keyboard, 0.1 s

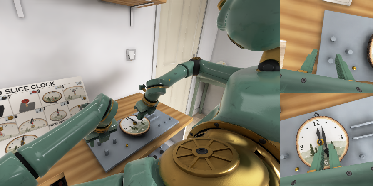R 14 388 568, -28 91 31, 75 0 66, 13. L -154 391 397, -24 92 32, 80 0 60, 45. Base. Camera 483, 1 41 91, 100 -3 0

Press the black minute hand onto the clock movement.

R> a2 f1 w1 x4
